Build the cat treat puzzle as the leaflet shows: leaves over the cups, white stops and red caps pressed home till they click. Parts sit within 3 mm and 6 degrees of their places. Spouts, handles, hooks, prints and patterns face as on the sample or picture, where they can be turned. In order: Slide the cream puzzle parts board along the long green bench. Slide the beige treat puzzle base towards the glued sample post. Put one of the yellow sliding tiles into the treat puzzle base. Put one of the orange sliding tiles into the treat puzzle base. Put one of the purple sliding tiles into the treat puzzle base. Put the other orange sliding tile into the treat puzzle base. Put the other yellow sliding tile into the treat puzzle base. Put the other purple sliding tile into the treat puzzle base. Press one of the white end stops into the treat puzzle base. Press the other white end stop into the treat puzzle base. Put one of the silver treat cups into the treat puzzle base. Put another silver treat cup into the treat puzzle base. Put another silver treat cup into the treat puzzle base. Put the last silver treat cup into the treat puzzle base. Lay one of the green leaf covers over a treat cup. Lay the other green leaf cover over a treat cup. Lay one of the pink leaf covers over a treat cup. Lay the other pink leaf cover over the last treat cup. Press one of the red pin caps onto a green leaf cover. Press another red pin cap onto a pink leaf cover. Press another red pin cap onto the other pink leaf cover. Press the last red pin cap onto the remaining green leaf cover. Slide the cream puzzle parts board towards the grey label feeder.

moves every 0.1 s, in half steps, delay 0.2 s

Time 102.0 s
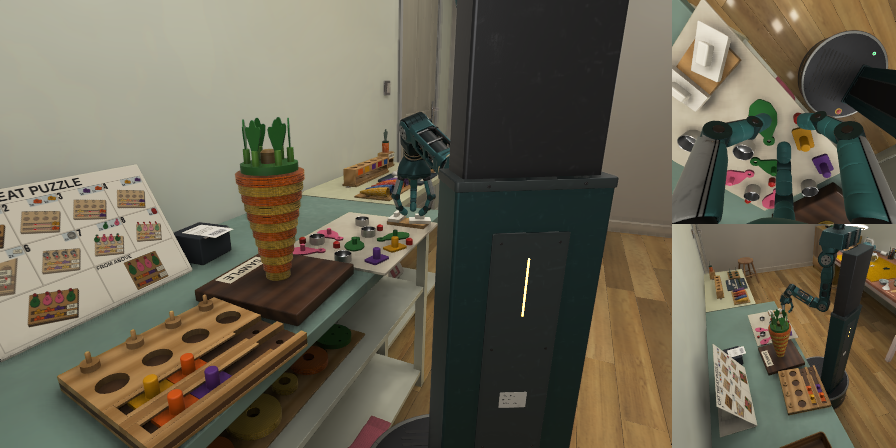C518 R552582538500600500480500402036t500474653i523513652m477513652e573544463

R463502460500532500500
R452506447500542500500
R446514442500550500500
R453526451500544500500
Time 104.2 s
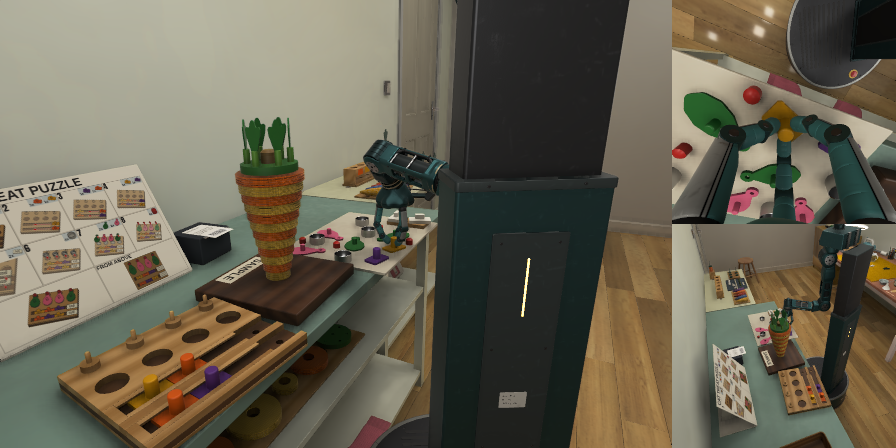C518 R537598522500600500437500422016t500486653i515509653m485508653e574544464

R500472500500502500500i479488487
R503448492500512500500
R507430487502522502500
R498430502515530511500
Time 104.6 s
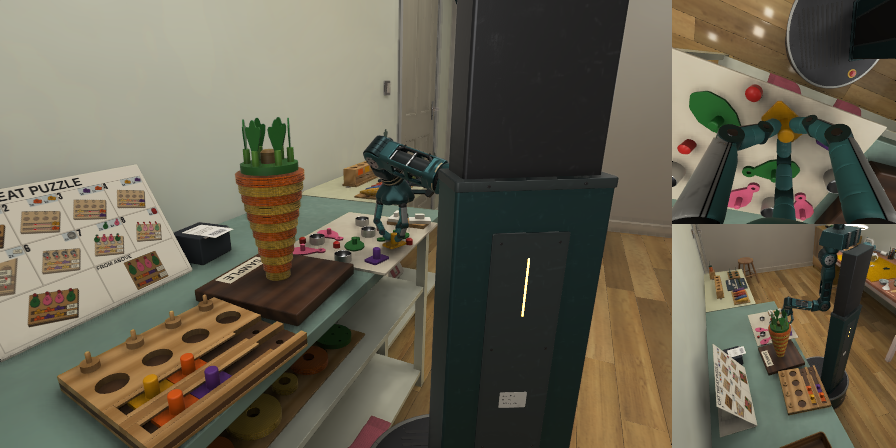C518 R537592522500600500435500424013t500487652i514508652m486508652e574544464

R487440521527534520500
R482458527532538526500
R480470525530542532500
R473476520527544540500
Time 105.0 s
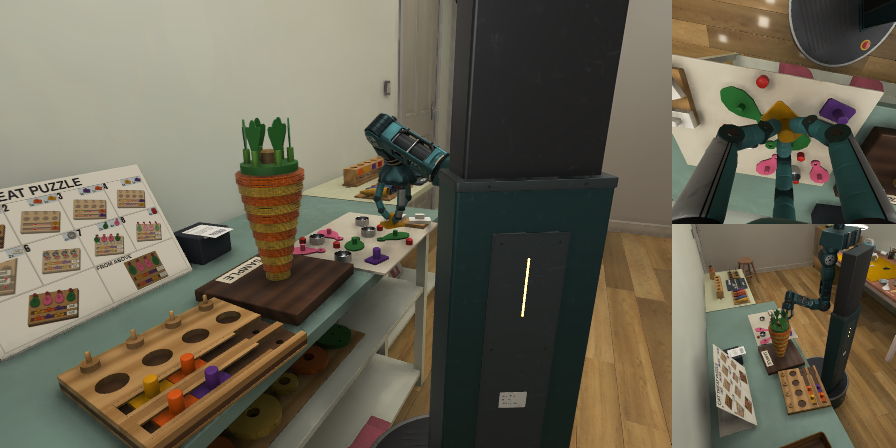C518 R535579525489598517419501442013t500487652i514508652m486508652e574544464

R463476515521546549500
R448478502512548561500
R433478488503550570500
R428480475491550571500
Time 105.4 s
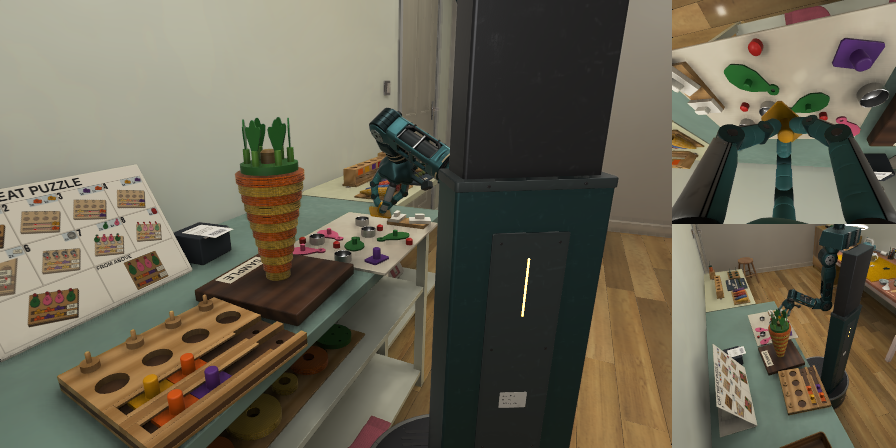C518 R527574528467586538407477470013t500487652i514508652m486508652e577544461

R429484463479550570500
R437490452468548564500
R444492446462546557500
R454496439453546549500
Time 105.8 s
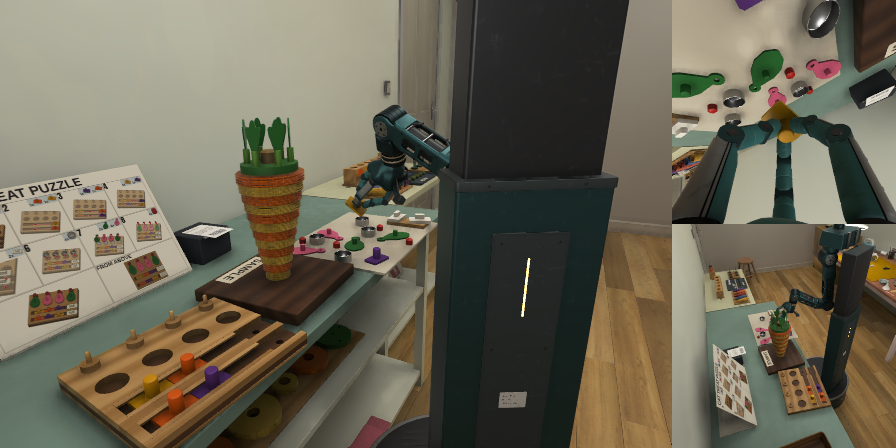C518 R512570521444569546425434507013t500487652i514508652m486508652e580544460

R459498433449544542500
R467502422442544532500
R474504412435542524500
R485508399431542515500
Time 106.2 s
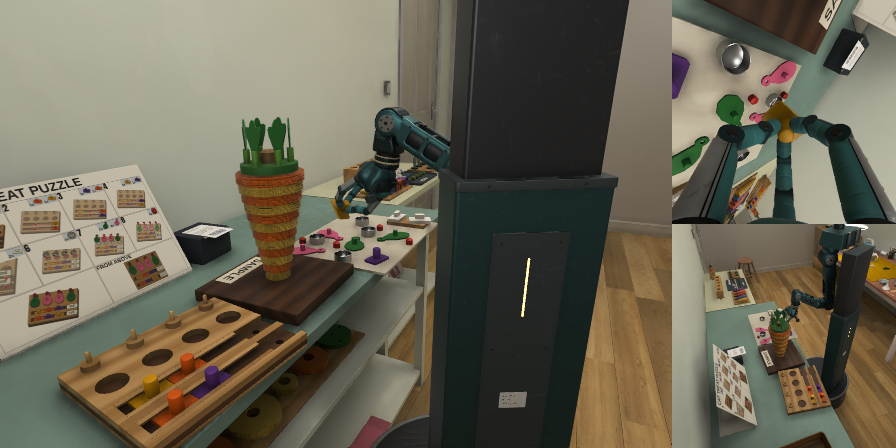C518 R503570507438567542456427552013t500487652i514508652m486508652e582543459

R496512388428540505500
R512516377429536493500
R526520374435530480500
R542524375444522468500
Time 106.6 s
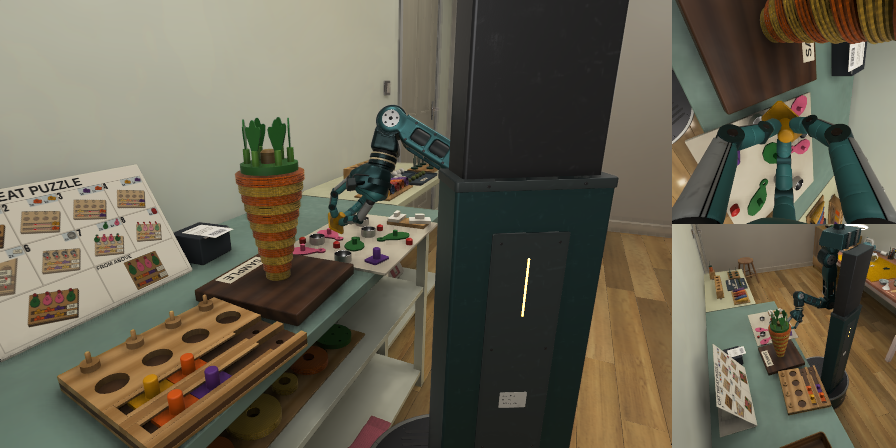C518 R502573484445580523481461590013t500487652i514508652m486508652e586543459

R550526380453516459500
R553526388467512450500
R547526401480508447500
R533524418493504452500
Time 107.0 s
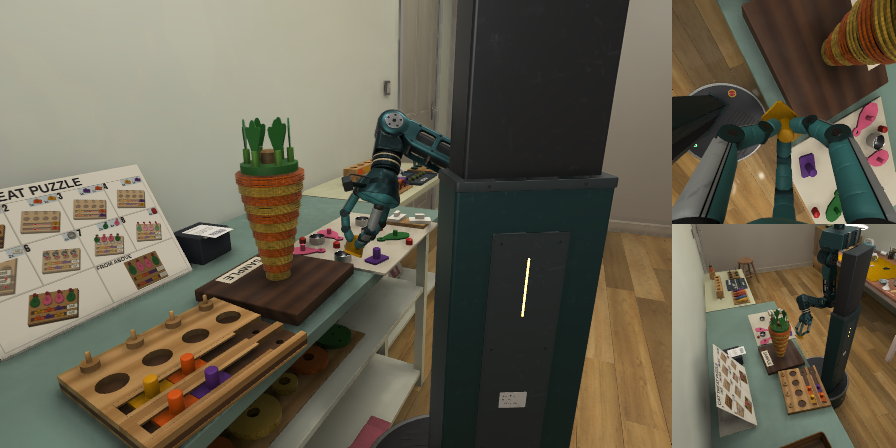C518 R512578459472596500489496599013t500487652i514508652m486508652e588543462

R512520433501506462500
R472512436504514476500
R437506432501522490500t500516492
R415502430500526498500
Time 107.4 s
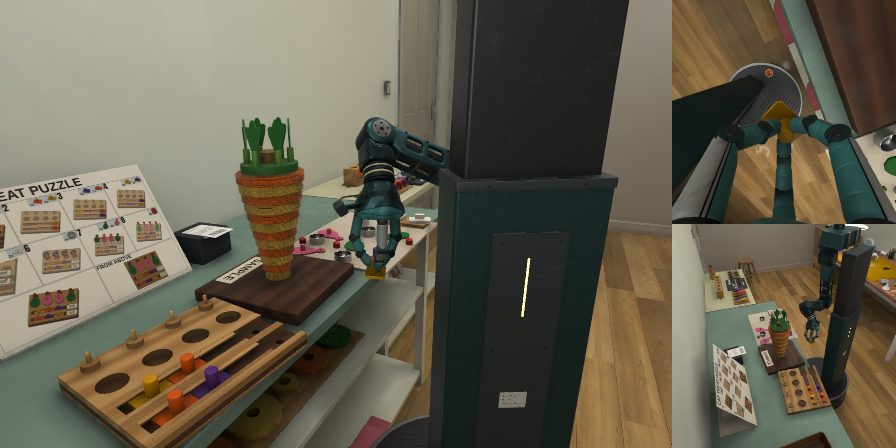C518 R515582443499600500495500600013t500487652i514508652m486508652e578544466

R409500432498526500500
R409498432498524500500
R409500434498524502500
R409500434500524502500
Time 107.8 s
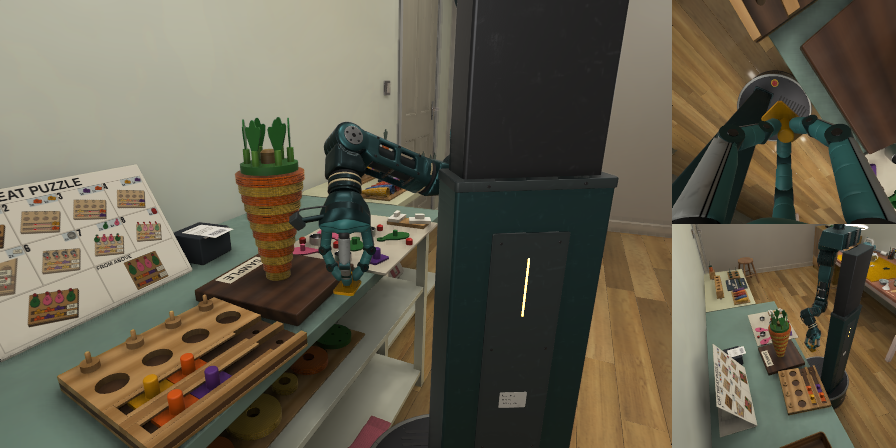C518 R498582429501600500513500599013t500487652i514508652m486508652e560544463

R409504436500522502500
R418514441498520502500
R431524451498518502500
R456528469500512502500
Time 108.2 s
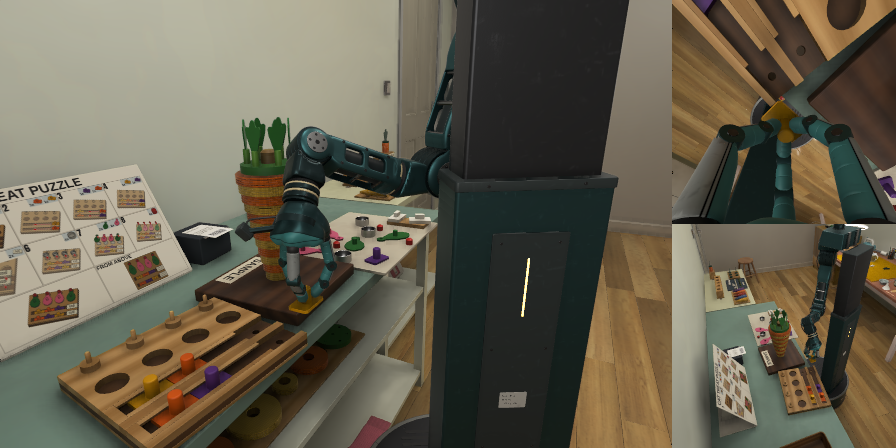C518 R480584415501600500529500596013t500487652i514508652m486508652e545539455

R477526486500506502500
R494518498
hold
hold
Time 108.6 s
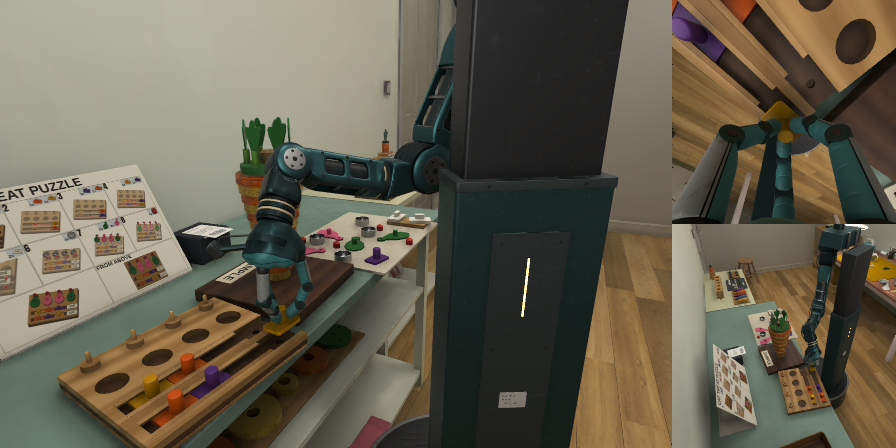C518 R473589410501600500534499594013t500487652i514508652m486508652e540537452

hold
R496506498505502508500
R494514496509504515500
R500518496511502517500
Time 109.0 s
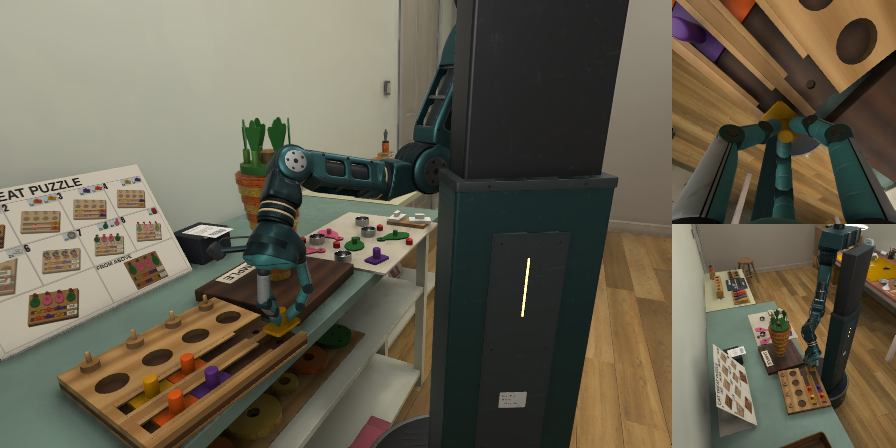C518 R473589411499600501535499594013t500487652i514508652m486508652e540537453

R504518496509502515500
R508514495507500510500
R508508495502500502500
R502506498496500494500
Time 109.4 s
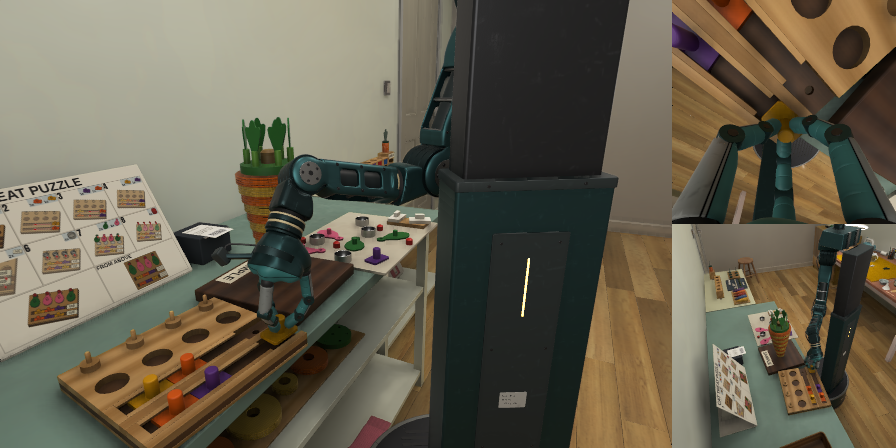C518 R473593410488599508536497593013t500487652i514508652m486508652e545539452

R496508502491500487500
R492510505489500483500
R490510503489500485500
R487506493493500490500
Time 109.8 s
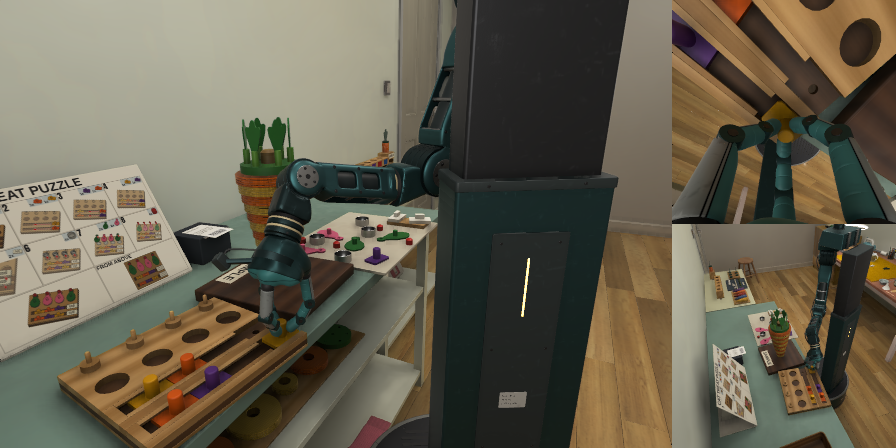C518 R473594410496600503536499593013t500487652i514508652m486508652e542538452

R485502479
R473500460
R462500446
R456498441i479489487m522489487
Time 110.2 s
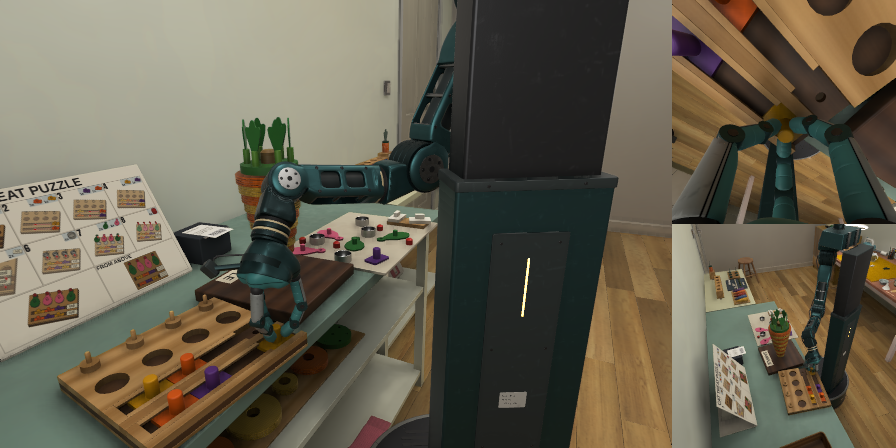C518 R470595406500600500536500593013t500487652i514508652m486508652e536535449

R458500443i479489487m522489487
R469498456i479489487m522489487
R482498473i479489487m522489486
R493500488i479489487m522489486
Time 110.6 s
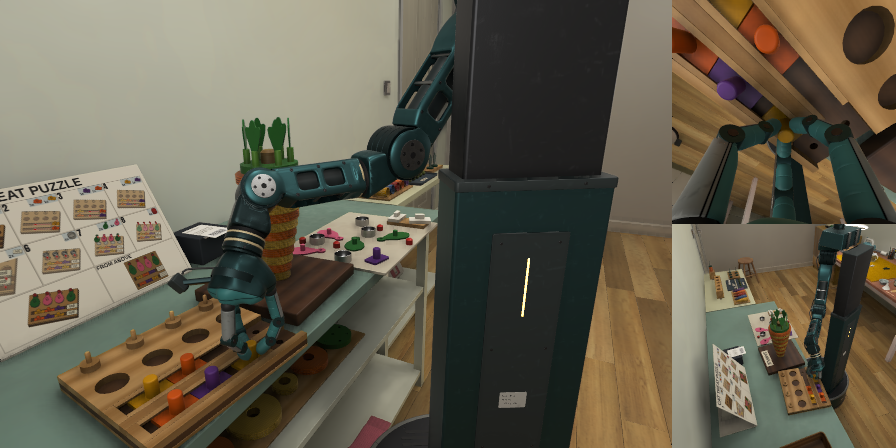C518 R461595394501600500536499593013t500487652i514508652m486508652e525526441

Ri479489487m522489486
Ri479489487m522489486
Ri479489487m522489487
Rt500512494i484491491m517491490
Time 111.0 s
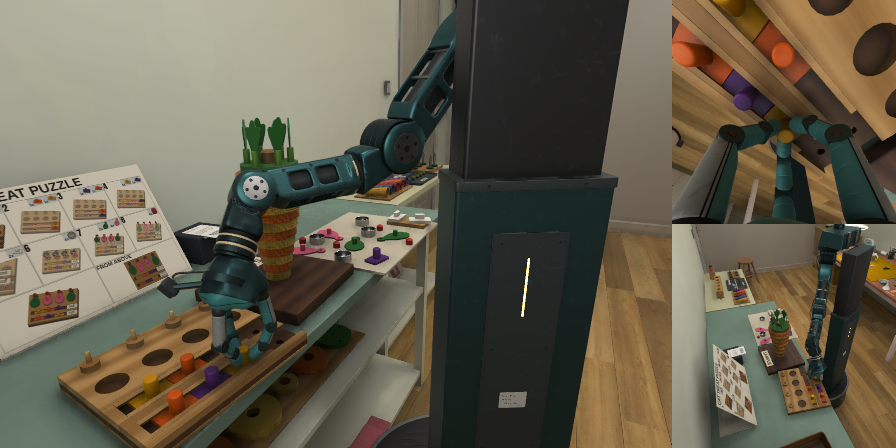C518 R460595393500600500536500593013t500487652i514508652m486508652e524525440

Rt500504498i494497497m506497497
R500500500t500499500i501500500m499500500
Rt500499500
R500496500t500498500i501501500m499501500
R500484500t500498500i502501500m498501500
R502470502t500493500i505503500m495503500
R511452513t500489500i508505500m492505500
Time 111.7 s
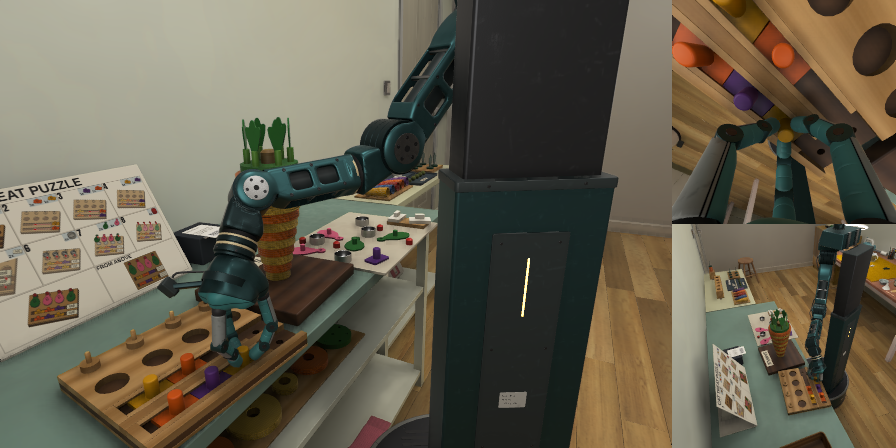C518 R460595393500600500536500593019t500484652i516509652m484509653e524525440

R524440530500502500500t500491500i506503500m494503500
R546450555500506500500
R563472574500508500500
R574492585502508498500
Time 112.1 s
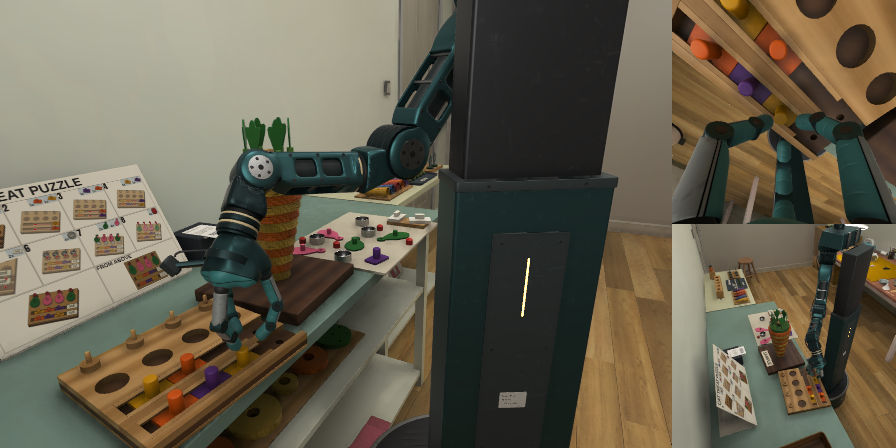C518 R463585397500600500537501593036t500474653i523513652m477513653e531531445

R576498587502508498500
R576502585502508498500
R578502585500508498500
R578502585500506498500
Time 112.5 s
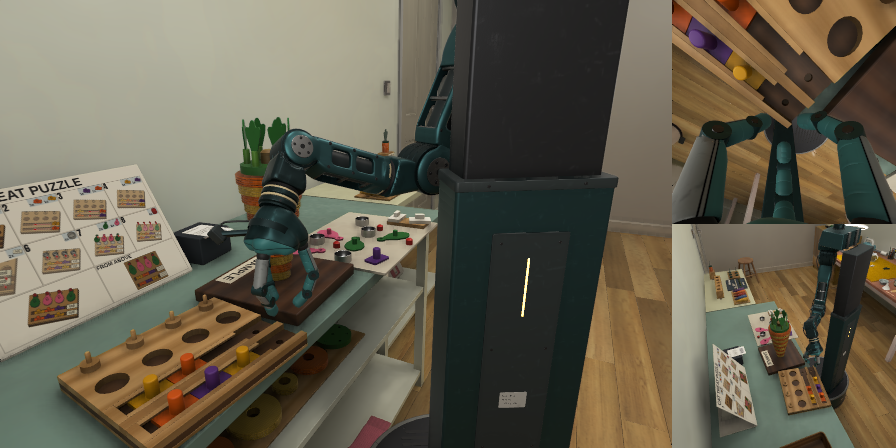C518 R478582414500600500542500591037t500474652i523513652m477513653e548540456

R578502585502506500500
R574502587502506500500
R572500589502508498500
R566500590500508498500
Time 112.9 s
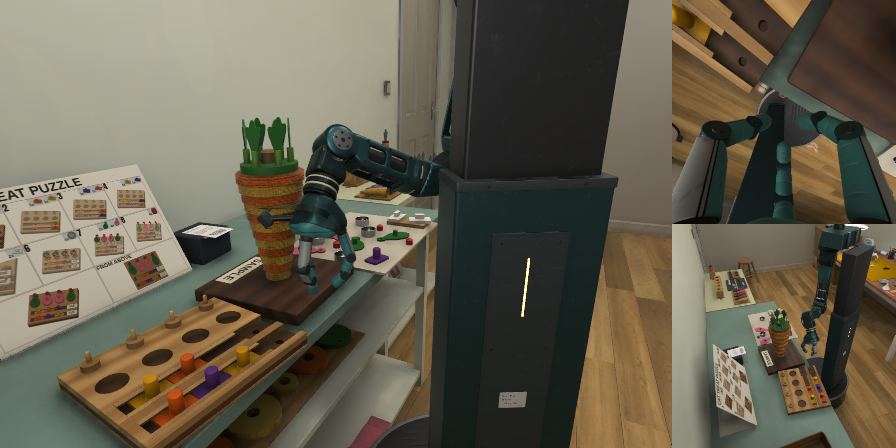C518 R494582432499600500547501589037t500474652i523513652m477513653e566544465

R560502594502510500500
R555502599502512500500
R549500601502514498500
R541500605502518498500
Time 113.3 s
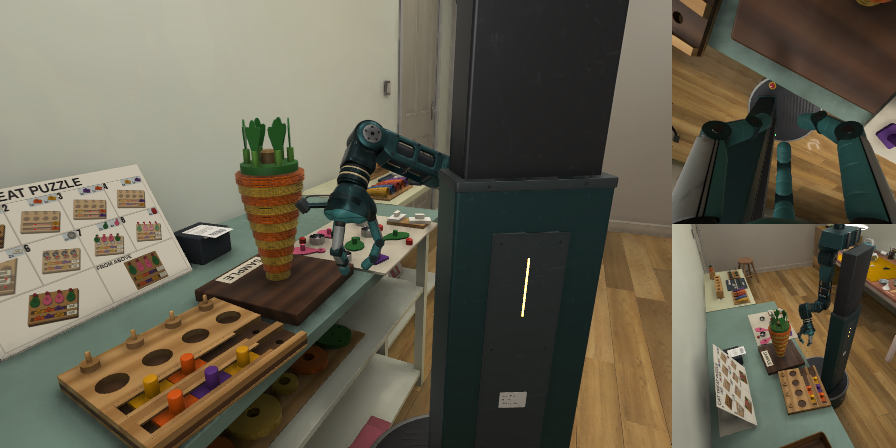C518 R508582451499600500552501585037t500474652i523513652m477513653e582544465

R533502608502522500500
R527502610502526500500
R524502613502528498500
R522502615502530498500
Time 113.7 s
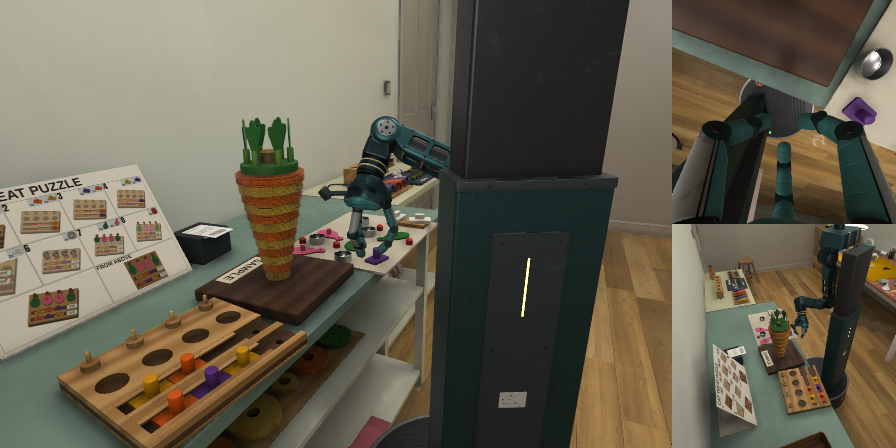C518 R516582473499600499564501577037t500474652i523513652m477513653e585543459

R520506611502532498500
R518522595502528498500
R515540573502522498500
R507544546502514500500
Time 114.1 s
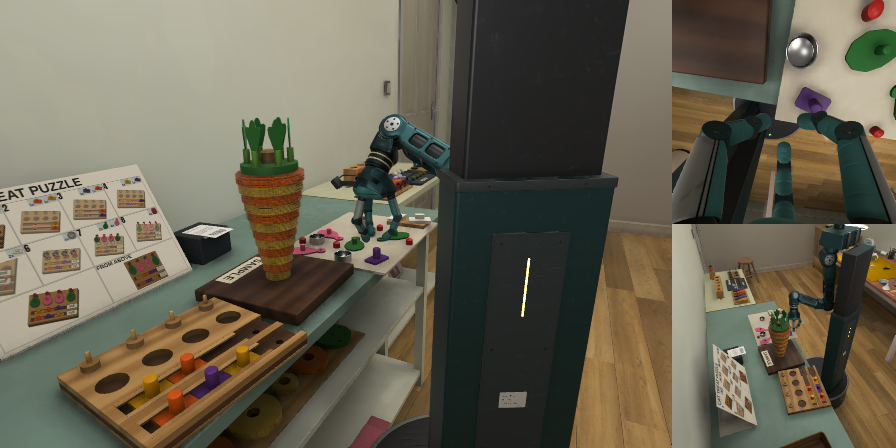C518 R521583495500600499579501562037t500474652i523513652m477513653e577544459

R501534520
R500518504502502500500
R500508500
hold
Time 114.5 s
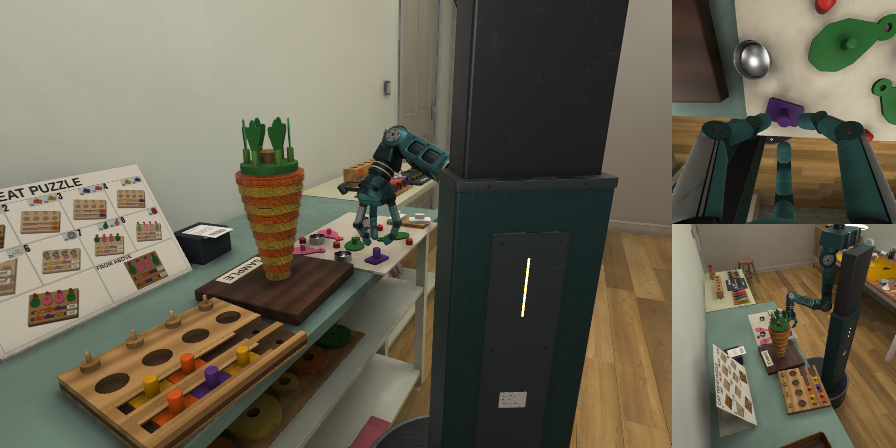C518 R523591503500600500584500555037t500474652i523513652m477513653e576544460

hold
R500510500t500503500i498499500m503498500
R502522498t500505500i496498500m505497500
R502528498t500505500
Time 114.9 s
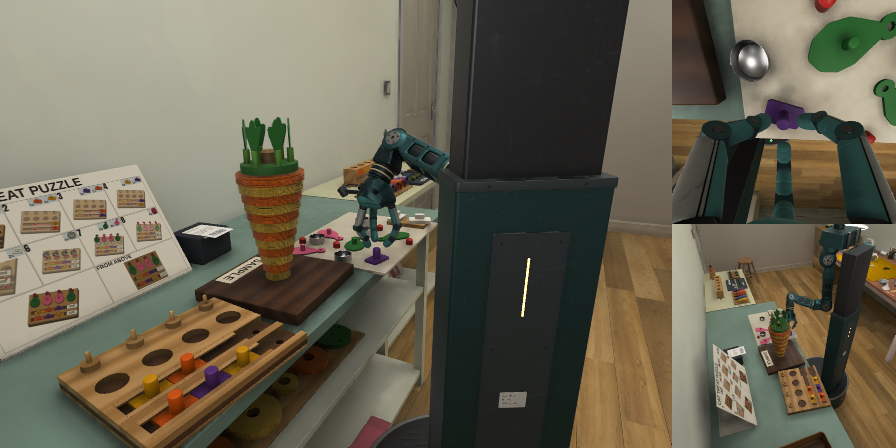C518 R523592503500600500584500555037t500474652i523513652m477513653e576544460

R502526500t500505500i496498500m505497500
R500518500t500505500i496498500m505497500
R500510500t500505500i496498500m505497500
Rt500505500i496498500m505497500
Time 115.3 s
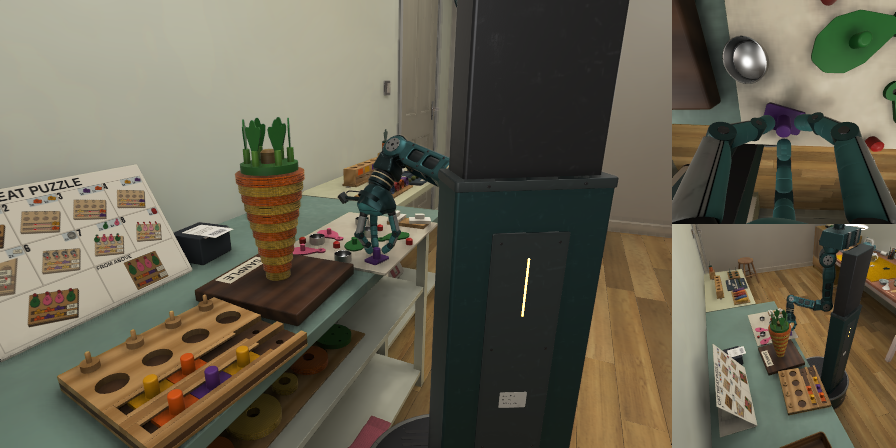C518 R523597503500600500584500555025t500480653i519511652m483510653e576544459

Rt500505500i496498500m505497500
Rt500501500i496497500m501499500
R500498500t500504497i495497497m506496496
R500488500t500511494i487492492m514492491
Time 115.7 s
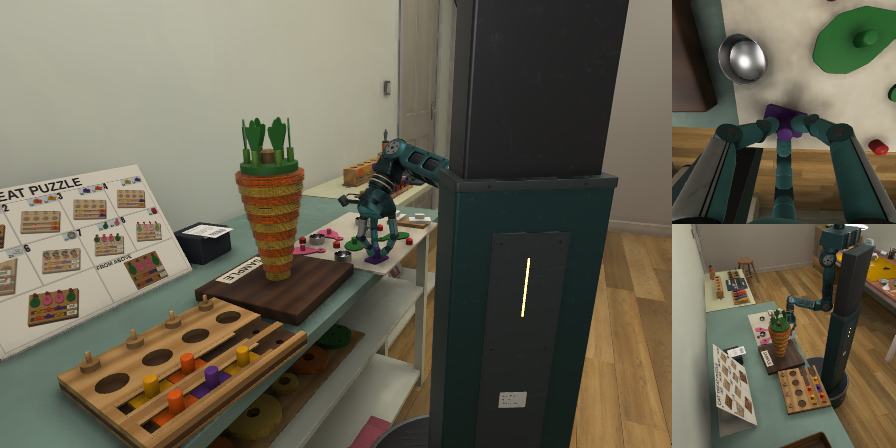C518 R523598503500600500584500555016t500484653i516509653m486508654e576544459

R500474498t500513494i485491491m517490490
R497450492500498500500m516491491
R495432478500494500500
R485436453500486500500m515491491
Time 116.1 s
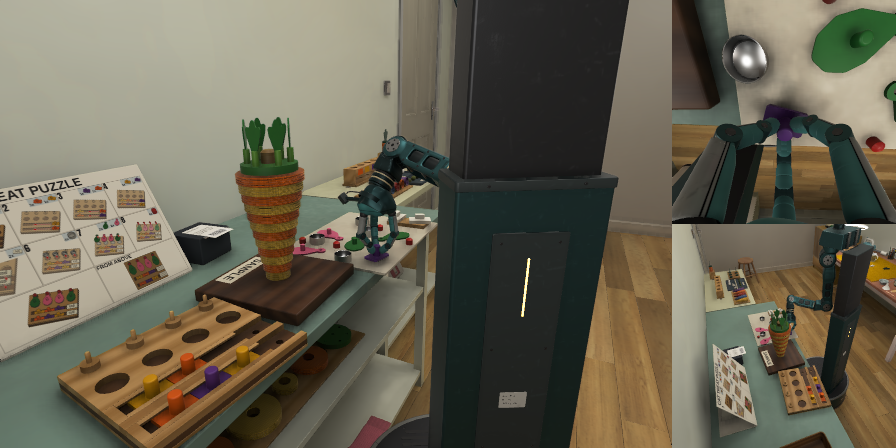C518 R523594502500600500584500555014t500486652i515508652m488507652e576544459

R479456427500478500500t500513493i484490490m517490489
R476478407498472500500t500515492i482489489m519489488
R475492397498470500500t500516491i480488487m521488486
R479500393498472500500
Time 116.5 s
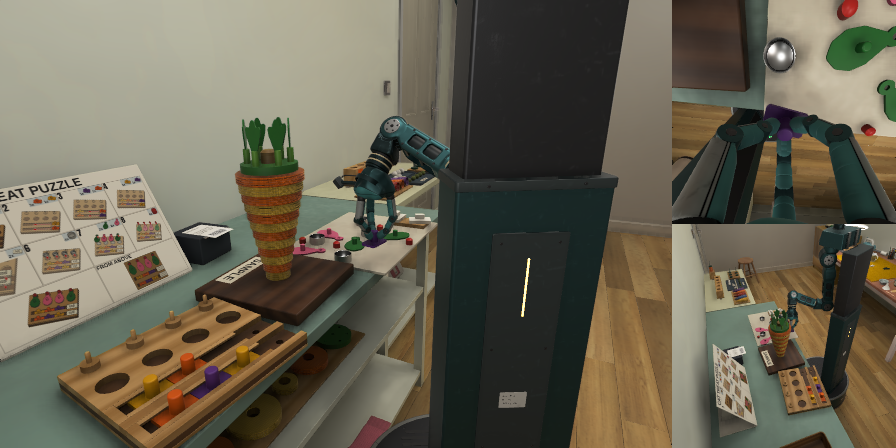C518 R520583491500600501577499564014t500486652i515508652m488507652e580544459

R479500393500476500500
R475502393498480500500
R467500396498484500500
R457500403498490502500
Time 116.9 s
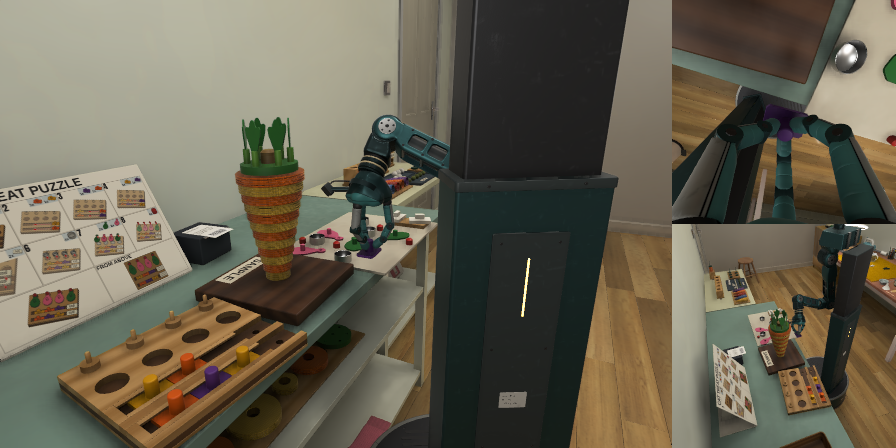C518 R515582469501600501563499578013t500486652i514508652m488507652e585543462

R444502408
R430502417498504500500
R421500423498508500500
R413500432498512500500
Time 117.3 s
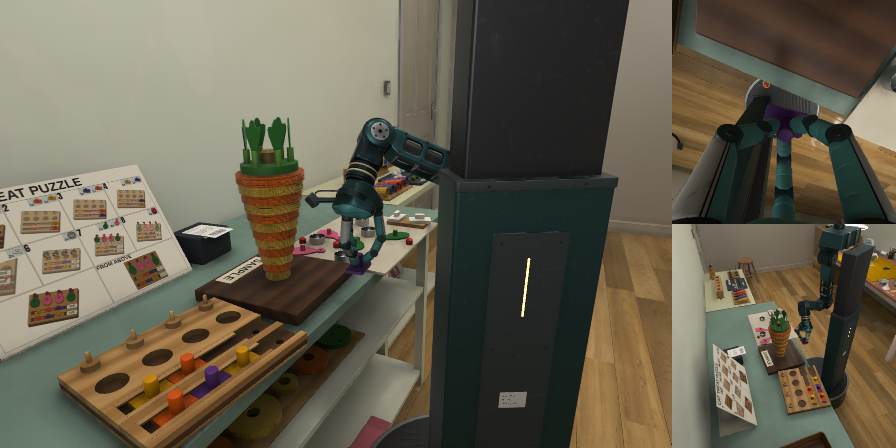C518 R506582449500600501558499581013t500486652i514508652m488507652e576544466

R409500436498514502500
R408500442498514502500
R408500444500514502500
R408500444500512500500
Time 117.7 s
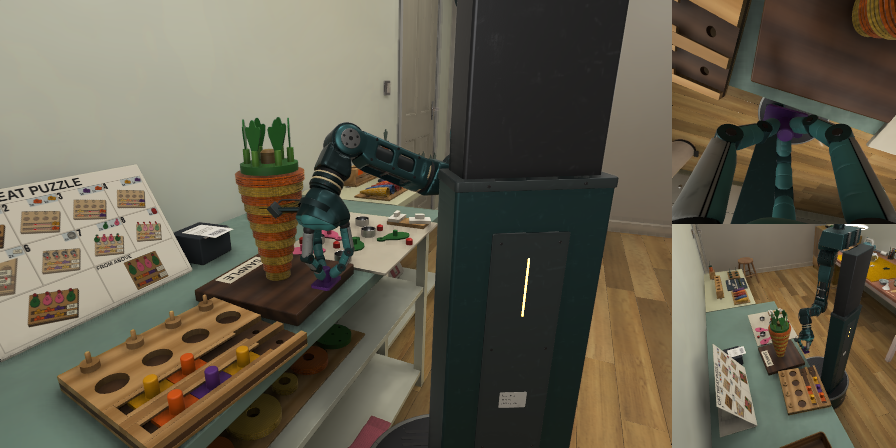C518 R487582435500600500565499576013t500486652i514508652m488507652e558543462

R408502444500512502500
R419512451498512502500
R435524460498510502500
R460530477
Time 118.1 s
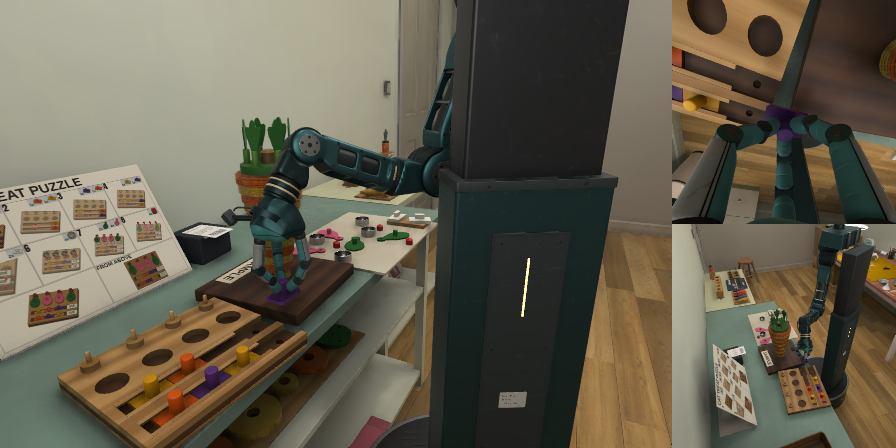C518 R468583424501600501572499570013t500486652i514508652m488507652e541538455

R483528489500502502500
R496518498
Rt500511495i486492492m515491492
R500500502
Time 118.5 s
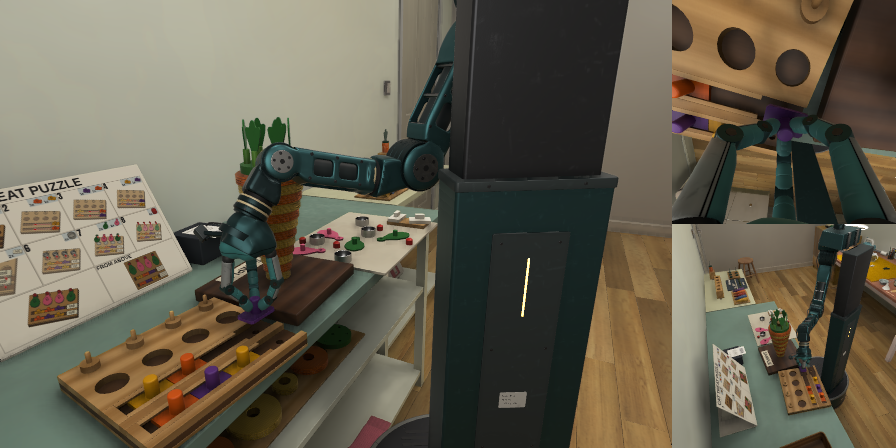C518 R461589419500600500574499567013t500486652i514508652m488507652e536536453

hold
Rm515491491
hold
hold
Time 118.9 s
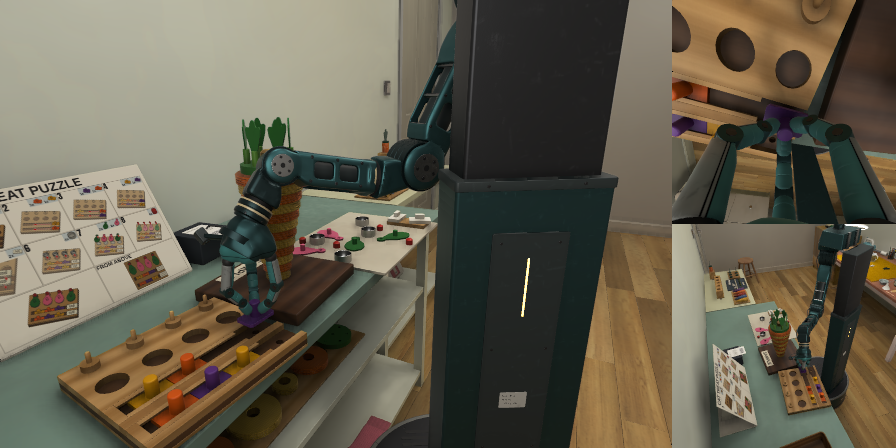C518 R461589419500600500574500567014t500486652i515508652m488507653e536536453

R502498500
hold
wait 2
R502508498504502506500
R502514494509502513500
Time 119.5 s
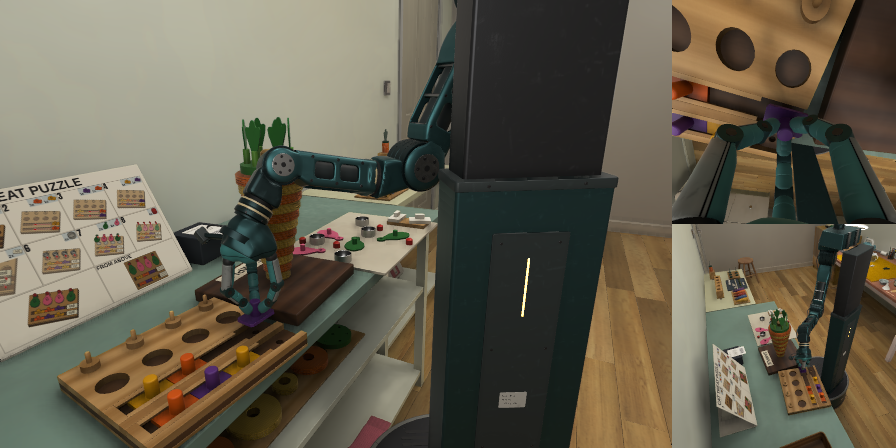C518 R461589419500600500574500567014t500486652i515508652m488507652e537536453

R506520494511502515500
R506518496511500515500
R508514495507500510500
R508508493
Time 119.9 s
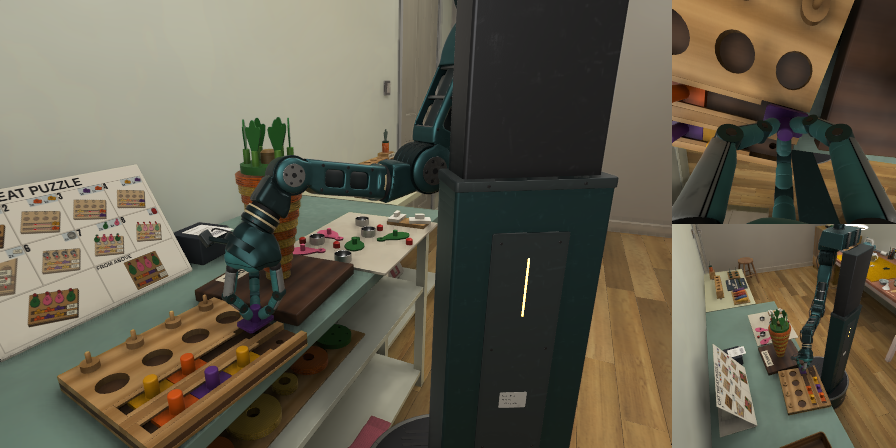C518 R462592418490599507575502566014t500486652i515508652m488507652e541538452

R502506498496500494500
R498508502491500487500
R494510504489500483500t500513493i484490490m517490489
R490510503489500485500t500511494i486491492m515491491
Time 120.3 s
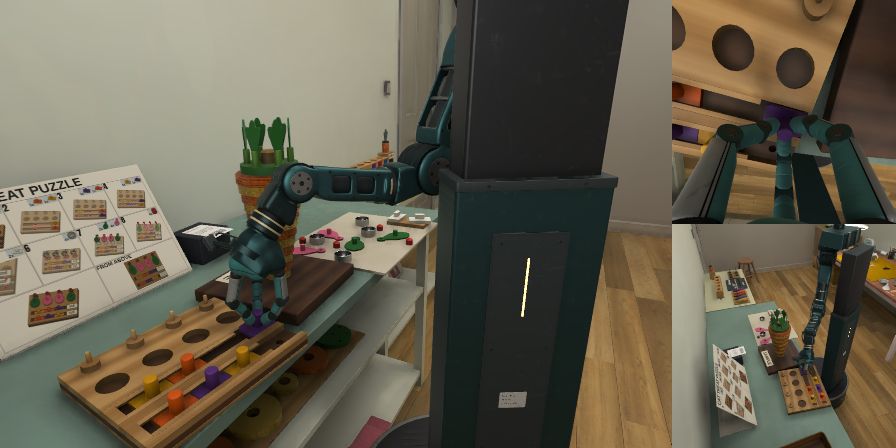C518 R462594418493600505575502566014t500486652i515508652m488507653e540537453

R487506493493500490500
R483500479
R471500460
R460500447
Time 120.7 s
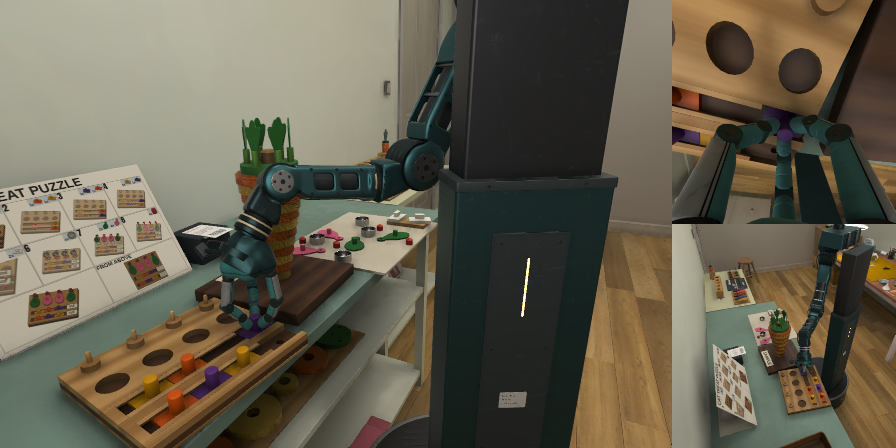C518 R460595416500600500575499566014t500486652i515508652m488507652e535535452

R456500439
R460500443t500513493i484490490m517490489
R471500458t500511495i486491492m515491491
R482500473
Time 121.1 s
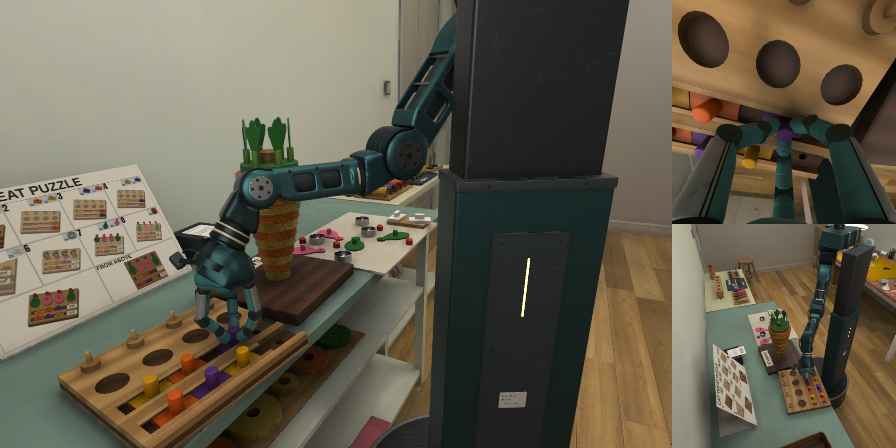C518 R452595405501600501575499566014t500486652i515508652m488507652e524526444

R491500489
hold
hold
Rt500509496i489493494m511493494
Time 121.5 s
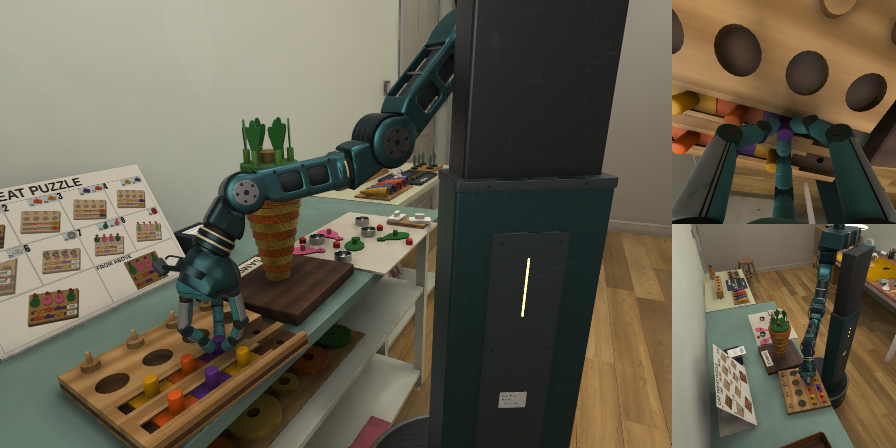C518 R449595401500600500575500566014t500485652i515508652m488507652e520522441

R500502500t500503499i496498498m504498498
R500500500t500499500i501500500m499500500
R502496500t500499500
R502484502t500498500i501501500m499501500
R502470502t500498500i502501500m498501500
